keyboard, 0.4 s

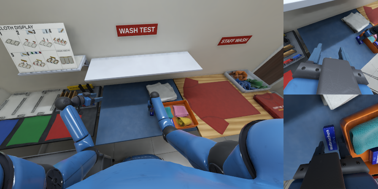R 103 838 465, 0 100 0, 100 0 -6, 47. L -333 576 427, 42 62 66, 85 0 -53, 58. Base. Head -6 52. Camera 1671, 0 79 62, 100 0 0

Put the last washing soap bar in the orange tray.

R> f29 e1
